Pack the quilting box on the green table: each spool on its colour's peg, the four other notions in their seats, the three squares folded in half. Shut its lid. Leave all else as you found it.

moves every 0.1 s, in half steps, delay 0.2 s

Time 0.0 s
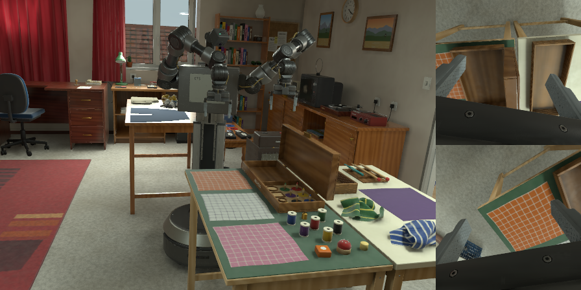C515 R502591722500600500600500493110e449496755 L587581739500600500600500493110e617491791

hold
R494476492497496500500
R484442477489490498500
R475410466483484497500
R472400466480482497500
R472398466482482499500
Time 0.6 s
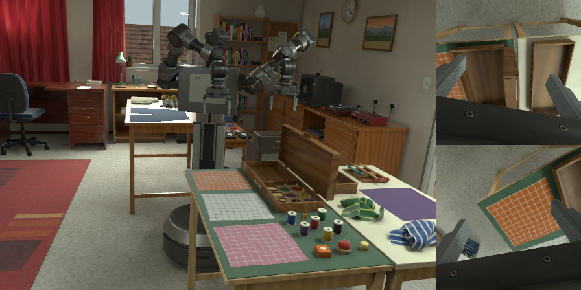C515 R500585719501600496600499497110e448494757 L587582739500600500600500493110e617491791

R473398463482482499500
R473400463483482497500e488450561
R475400462483482497500e497448574
R474400464482482499500e506452580
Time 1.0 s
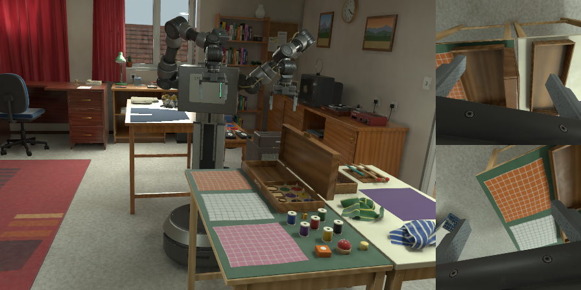C515 R495566713503599484600498509110e443484766 L587581739500600500600500493110e617491791

R474400464480482497500e507462571
R474398464480482497500e506470562
R474400464482484496500e503476552
R482422471486488498500e502486533
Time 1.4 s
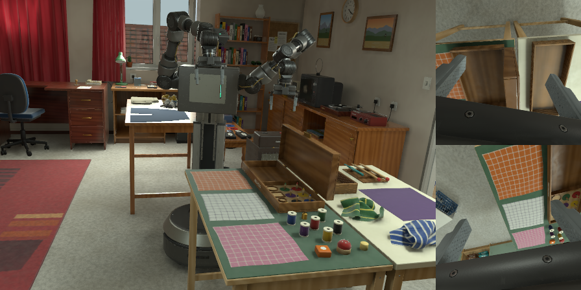C515 R490547706508596473598498521110e443475780 L587581739500600500600500493110e617491791

R489458485e501494514
Re500498503
hold
hold
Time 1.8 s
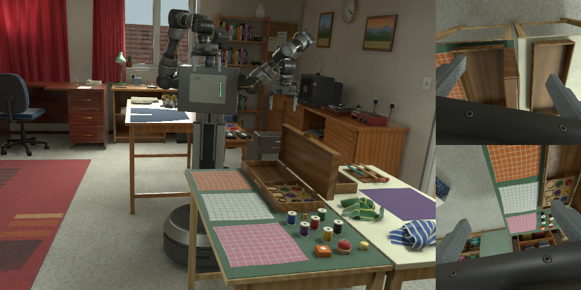C515 R487534701511594467596499528110e444472787 L587581739500600500600500493110e617491791

hold
hold
B500500499
B500500493
B500500482
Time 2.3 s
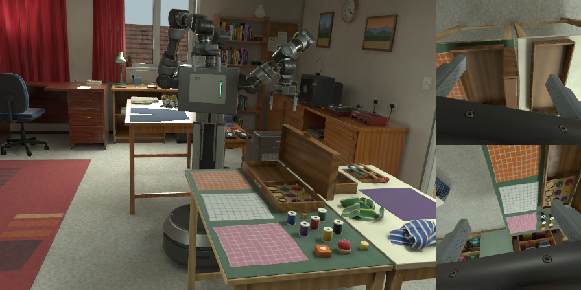C515 R487534701511594466596499528110e444472787 L587581739500600500600500493110e617491791

B500500470
R494500499 L496498498 B500500458
B500500448
L494498499 B500500438
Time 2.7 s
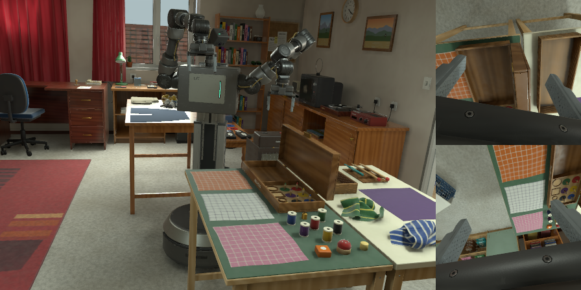C515 R480534702509594466598499522110e442472789 L582581733500600500599500487110e615491786

B500500430
R498500501 L497500500 B500500425
B500500421
R497500502 B500500419
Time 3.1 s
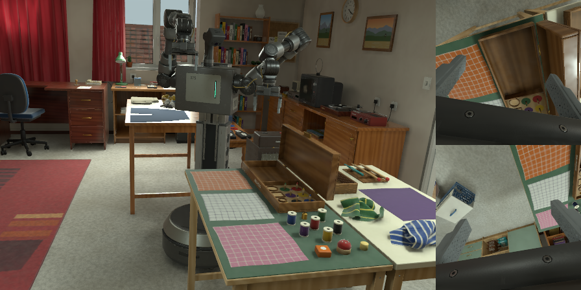C515 R451534707501594465600499501110e432472801 L557581716500600500594500466110e600491758

B500500417
B500500419
B500500423
B500500428
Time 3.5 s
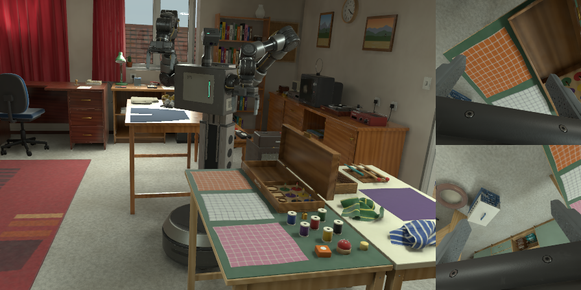C515 R425534717494594465598499481110e427471811 L531581704500600500585500448110e585491740

B500500436
R502500499 B500500444
R502500499 B500500455
L503500500 B500500466
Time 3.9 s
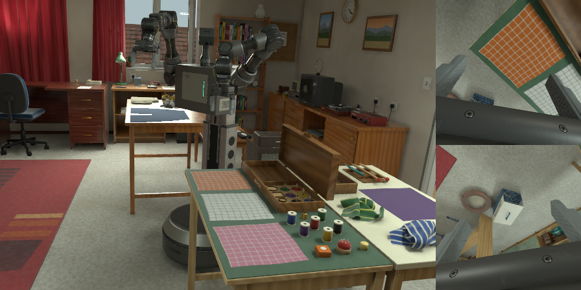C515 R403534732487594467592499461110e423471825 L504581698500600500573500432110e563491722

B500500478
R504498499 B500500490
L506500501
R503500498
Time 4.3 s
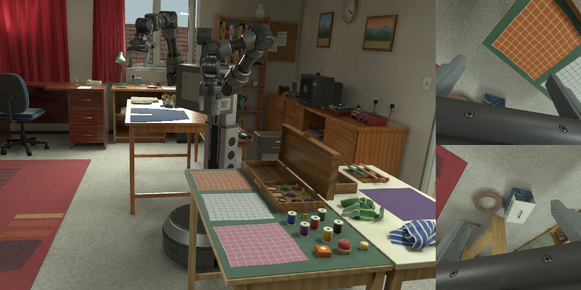C515 R394534740485594468588499453110e422472832 L492581697500600500567500425110e550491715

R502500499
hold
hold
hold
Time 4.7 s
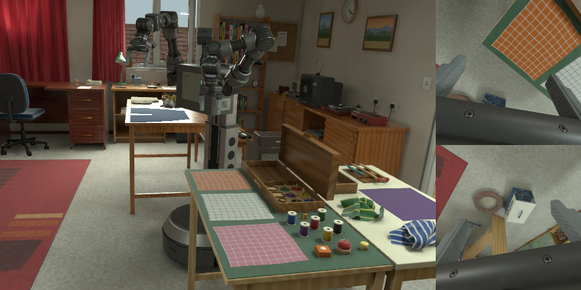C515 R395534740484594468588499453110e423472832 L493581697500600500567500425110e550491714

B504500500
B511500500
B521500500
B530500500
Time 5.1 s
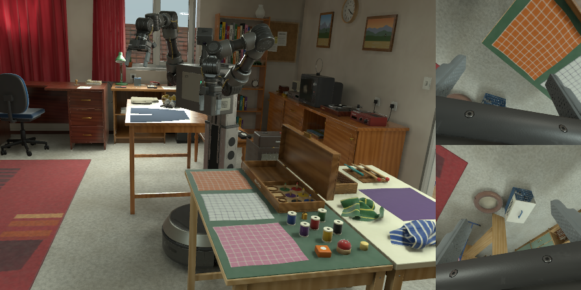C515 R394534740484594468588499453110e422472831 L492581697500600500567500425110e550491714

B539500500
B546500500
B553500500
B559500500
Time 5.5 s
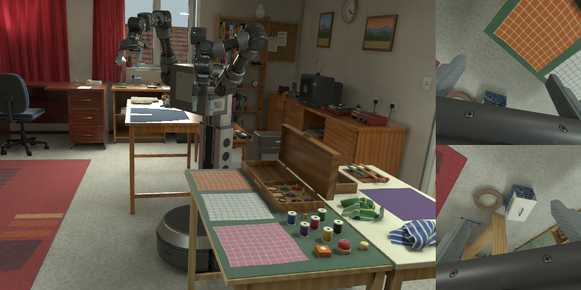C515 R384534731484594468588499453110e414472824 L482581688500600500567500425110e542491707

B564500500
B569500500
B572500500
B573500500
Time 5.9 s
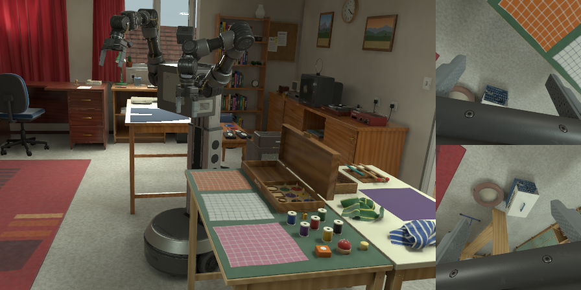C515 R366534714484594468588499453110e396472808 L464581672500600500567500425110e524491691

B573500500
B574500500
B571500500
B567500500
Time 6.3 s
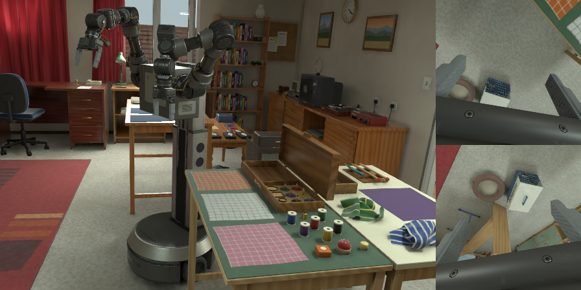C515 R343534694484594468588499453110e374472788 L441581651500600500567500425110e502491671

B563500500
B558500500
B552500500
B546500500
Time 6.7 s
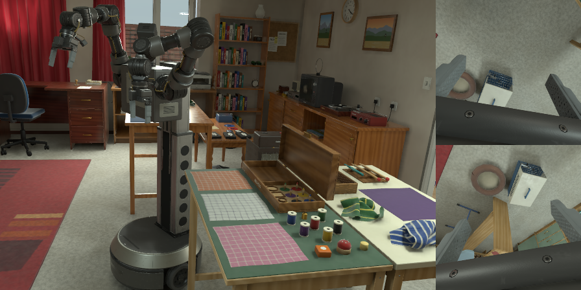C515 R322535675485594469588499453110e352472769 L420582632500600500567500425110e480491652

B538500500
B528500500
B519500500
B511500500
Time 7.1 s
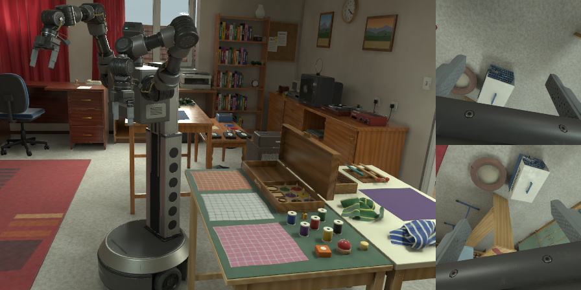C515 R308535662485594469588499453110e338472756 L406582620500600500567500425110e466491639

B505500502
B506500508
B512500518
B520500529
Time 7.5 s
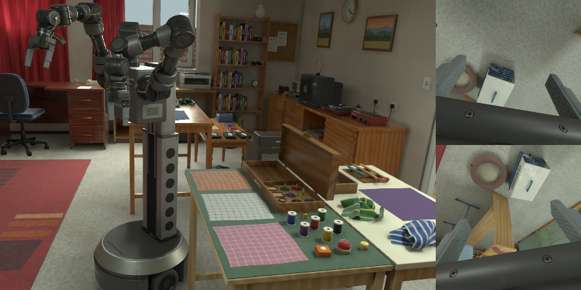C515 R306534660485594468589499454110e334472752 L404581618500600500567500426110e462491635

R497504492 L498504494 B527501538
B533501547
R501502494 B538502554
L503500500 B543502561
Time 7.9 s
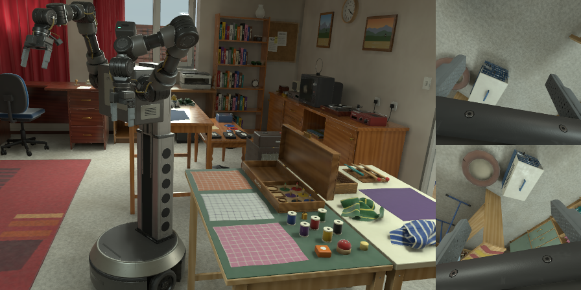C515 R308534646488594467592499462110e329472742 L410581613500600500573500432110e465491635

B548503569
B552503573
B556504580
R502502496 B558504582
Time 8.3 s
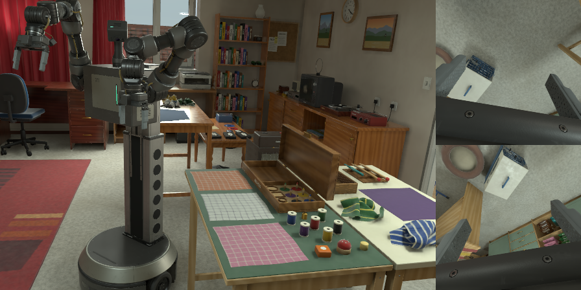C515 R319534614495594465598499482110e319472709 L426581603500600500586500449110e476491636

B559505584
L504500502 B559505584
B560505585
B558505581
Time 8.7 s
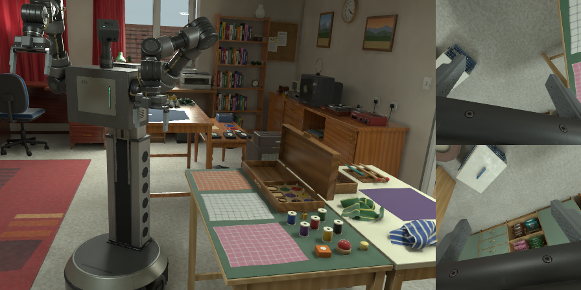C515 R337534583502594465600499503110e316472682 L443581596500600500595500468110e484491638

B557504579
B554504576
B552504572
B547504567
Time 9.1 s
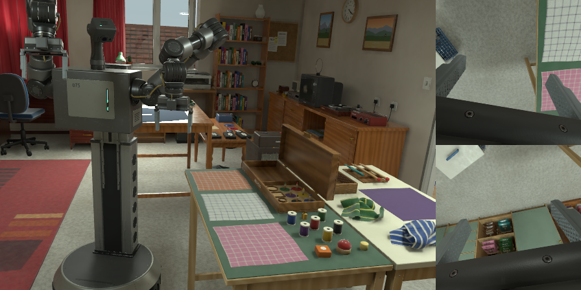C515 R363535556510594466596499526110e320472646 L464581592500600500600500491110e494491644

L501498502 B542503558
R498498504 B537502550
L498498501 B531502541
L496498501 B525502535
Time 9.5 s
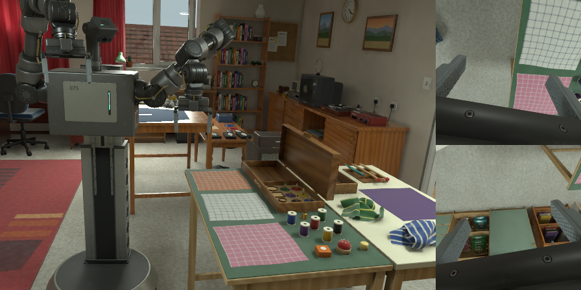C515 R389535538516594469590499544110e330472618 L481582593500600500599500510110e500491650

R497498502 B518501525
B510501514
R495498504 L497498502 B505501507
R494498502 B509501503
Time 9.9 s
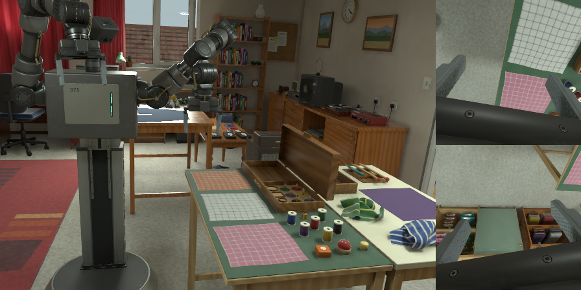C515 R402535531519594471585499552110e337472604 L489582594500600500598500519110e503491653

B523501502
B538501500
L505506486 B551501497
B558500495
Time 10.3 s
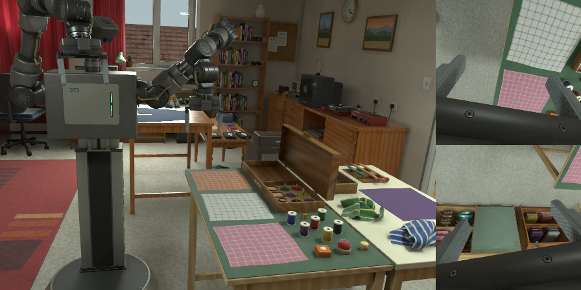C515 R404533528520593470585499553110e339472598 L490580592500600499598500521110e504491651

B561500495
B558500495
B552500497
B540500496
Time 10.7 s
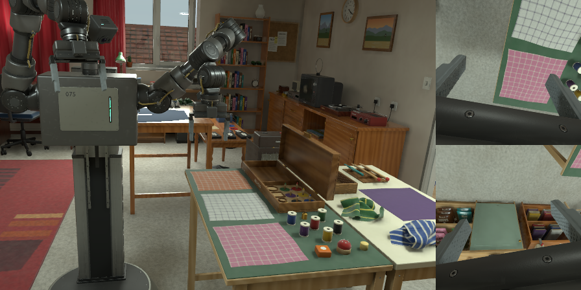C515 R410535502520594471585499553110e344472576 L496582566500600500598500521110e509491628

B526500496
B511500497
B502500501
B500500510
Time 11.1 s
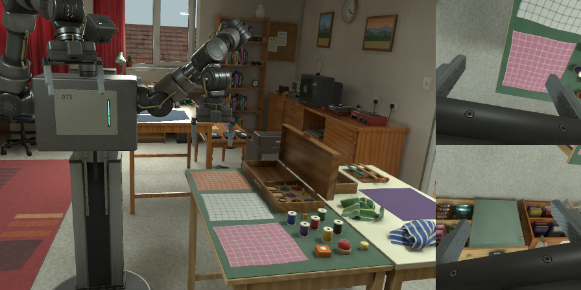C515 R413535487519594471585499553110e347472559 L499582550500600501598500520110e513491611

B501500518
B502500524
R506504495 B504500528
B505500534
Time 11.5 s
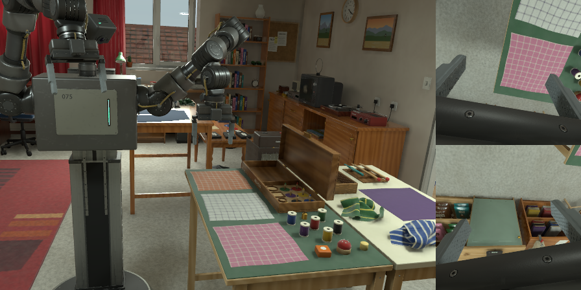C515 R415534489521593471583499555110e348472558 L500581555500600500597500523110e513491612

L500498503 B505500539
B505500544
B506500549
R503500500 B507500554
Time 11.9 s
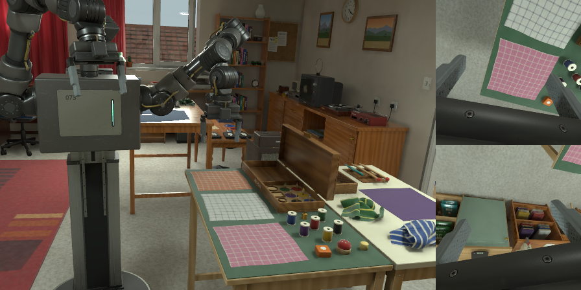C515 R429534491523594474577499563110e355472553 L506581565500600500595500532110e513491623

B507500559
L500500500 B508500563
B508500568
L498500504 B509500571
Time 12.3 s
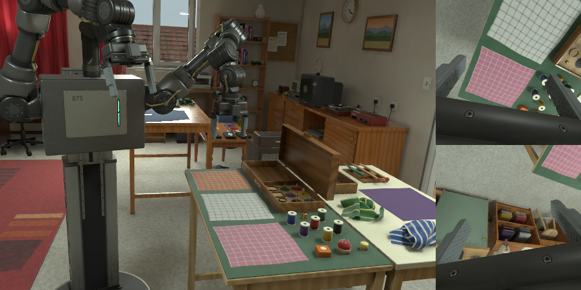C515 R450534498527594478566499575110e365472548 L514581584500600500588500547110e511491642

B509501576
B510501579
B510501581
B511501583
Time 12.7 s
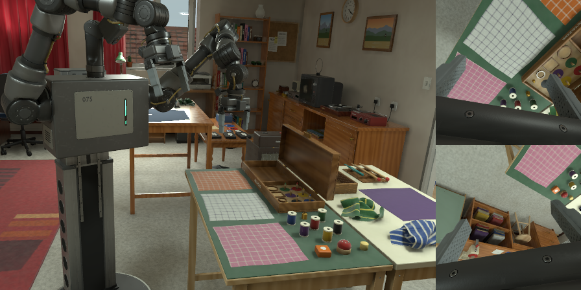C515 R474534513531594484549499587110e381472544 L519581610500600500576500564110e505491665

B511501585
B511501587
B510501588
R500498503 B511501590
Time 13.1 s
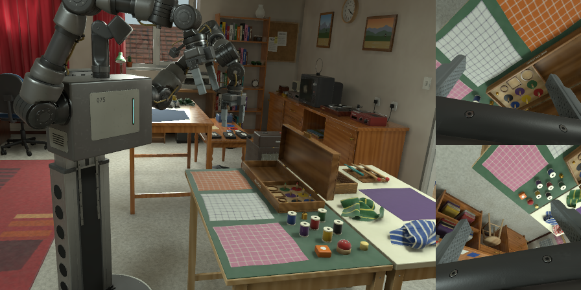C515 R498534535534594492527499596110e400472543 L518581640500600500559500581110e491491690

B511501590
B511501590
B511501589
R499500498 L498498501 B511501590
